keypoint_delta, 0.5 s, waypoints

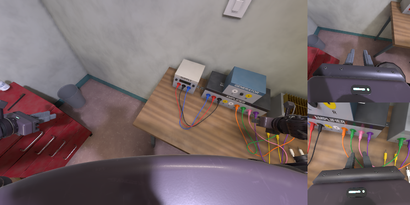R 549 590 248, 10 87 49, 98 0 -20, 24. L -472 490 237, 27 70 66, 93 -1 -38, 27. Base. Camera 1477, 0 85 53, 100 0 0

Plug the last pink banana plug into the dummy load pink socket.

R511500403430500467434500521 L500500500 B500500500
